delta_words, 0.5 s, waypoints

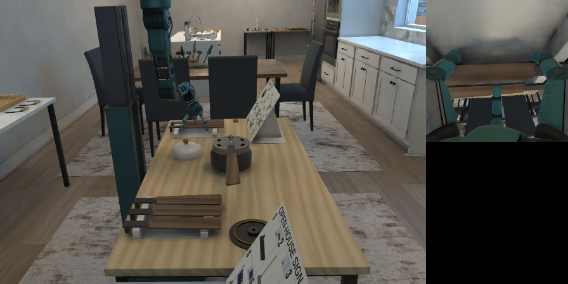R -130 682 1992, -6 94 34, -84 -23 48, 109, tips 0 -79 152, 66 38 153, -28 16 153. Base. Camera 723, -1 37 93, 100 3 0

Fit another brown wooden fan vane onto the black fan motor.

R right 0 close 11t500500500i500501500m517490500 B500500500
